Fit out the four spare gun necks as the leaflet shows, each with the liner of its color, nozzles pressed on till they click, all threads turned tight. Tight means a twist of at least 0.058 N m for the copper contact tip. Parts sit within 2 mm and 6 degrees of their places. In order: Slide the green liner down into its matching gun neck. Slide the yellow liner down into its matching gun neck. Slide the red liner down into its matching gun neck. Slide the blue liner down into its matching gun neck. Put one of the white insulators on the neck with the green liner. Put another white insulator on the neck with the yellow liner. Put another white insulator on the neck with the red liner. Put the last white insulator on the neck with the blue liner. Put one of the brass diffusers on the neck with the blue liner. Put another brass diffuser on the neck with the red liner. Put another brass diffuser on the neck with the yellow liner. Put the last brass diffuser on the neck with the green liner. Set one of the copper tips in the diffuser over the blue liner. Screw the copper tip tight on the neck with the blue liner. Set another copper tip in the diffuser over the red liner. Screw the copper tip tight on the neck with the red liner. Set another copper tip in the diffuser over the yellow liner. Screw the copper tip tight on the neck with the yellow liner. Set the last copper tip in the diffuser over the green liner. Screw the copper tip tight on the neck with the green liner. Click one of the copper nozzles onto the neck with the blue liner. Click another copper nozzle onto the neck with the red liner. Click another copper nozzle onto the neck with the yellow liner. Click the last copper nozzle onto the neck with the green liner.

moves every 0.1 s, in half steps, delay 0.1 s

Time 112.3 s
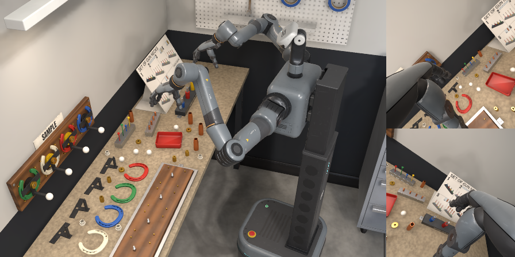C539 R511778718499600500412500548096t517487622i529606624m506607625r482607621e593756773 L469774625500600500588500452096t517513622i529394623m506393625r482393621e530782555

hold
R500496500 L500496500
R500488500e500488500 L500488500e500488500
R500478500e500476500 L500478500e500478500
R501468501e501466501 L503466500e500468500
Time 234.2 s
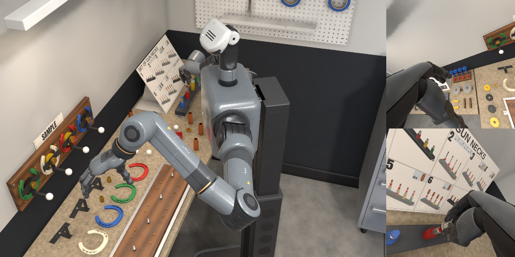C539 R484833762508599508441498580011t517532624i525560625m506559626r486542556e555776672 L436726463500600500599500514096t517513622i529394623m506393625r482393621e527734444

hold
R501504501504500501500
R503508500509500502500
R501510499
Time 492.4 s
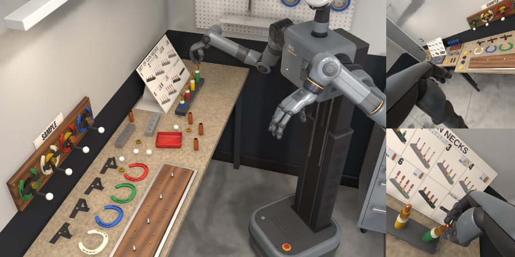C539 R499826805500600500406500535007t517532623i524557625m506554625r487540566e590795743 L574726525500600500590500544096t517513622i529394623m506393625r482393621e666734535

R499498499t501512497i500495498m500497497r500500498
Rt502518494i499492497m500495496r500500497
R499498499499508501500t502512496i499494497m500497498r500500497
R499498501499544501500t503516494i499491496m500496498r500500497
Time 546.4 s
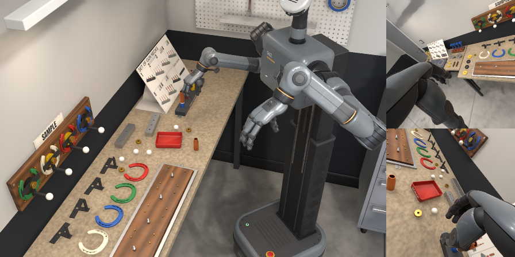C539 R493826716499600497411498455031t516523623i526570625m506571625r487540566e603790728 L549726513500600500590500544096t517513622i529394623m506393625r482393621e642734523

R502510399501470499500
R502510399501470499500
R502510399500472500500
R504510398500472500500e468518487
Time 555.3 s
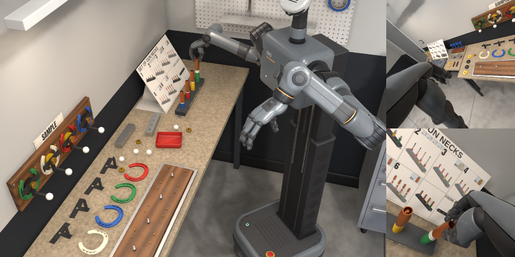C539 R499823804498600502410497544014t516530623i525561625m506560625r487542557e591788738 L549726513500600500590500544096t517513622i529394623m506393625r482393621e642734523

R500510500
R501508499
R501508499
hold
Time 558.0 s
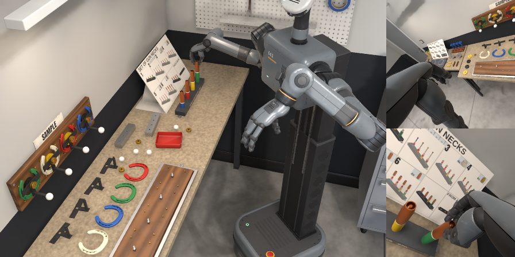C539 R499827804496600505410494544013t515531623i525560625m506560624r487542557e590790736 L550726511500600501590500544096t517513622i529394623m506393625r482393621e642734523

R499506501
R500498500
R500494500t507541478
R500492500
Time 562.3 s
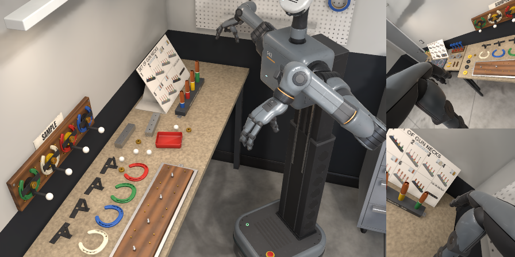C539 R543794810497600502410496544096t516487621i529606623m506607625r487540566e617777734 L549726513500600500590500544096t517513622i529394623m506393625r482393621e642734523

hold
hold
hold
hold
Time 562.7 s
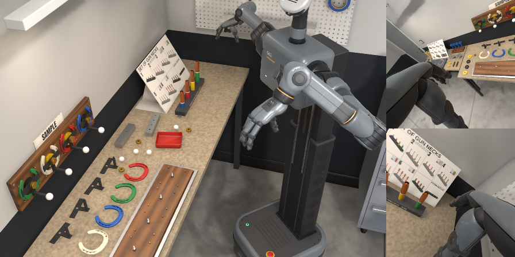C539 R543794810497600501410497544096t516487621i529606623m506608625r487540566e617777734 L549726513500600500590500544096t517513622i529394623m506393625r482393621e642734523

hold
hold
hold
hold
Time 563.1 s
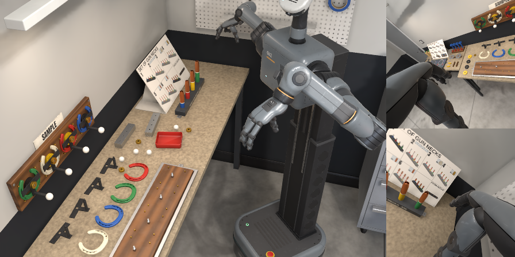C539 R543795810497600501410497544096t516487621i529606623m506607625r487540566e617777734 L549726513500600500590500544096t517513622i529394623m506393625r482393621e642734523

hold
hold
hold
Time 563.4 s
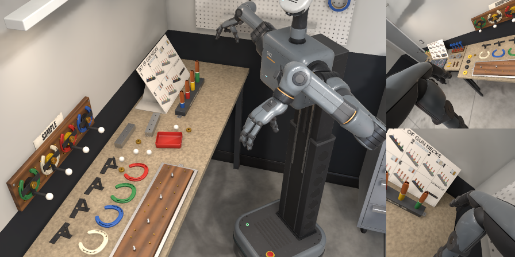C539 R543794810497600501410497544096t516487621i529606623m506607625r487540566e617777734 L549726513500600500590500544096t517513622i529394623m506393625r482393621e642734523

hold
hold
hold
hold
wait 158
done
